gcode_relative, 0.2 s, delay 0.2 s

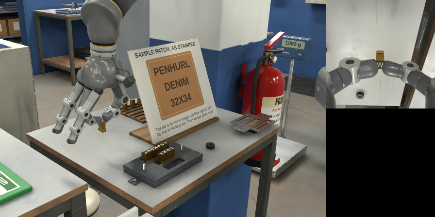R 673 -54 93, 9 -7 -99, 59 80 0, 4, tips 0 -16 158, 30 107 170, 0 12 160, -30 107 170. Base. Camera 418 760 446, 11 -93 -35, -99 -12 1

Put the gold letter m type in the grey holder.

G91 G1 X-42.4 Y19.1 Z2.3 A-0.5 B-0.3 C0.5 S0.0
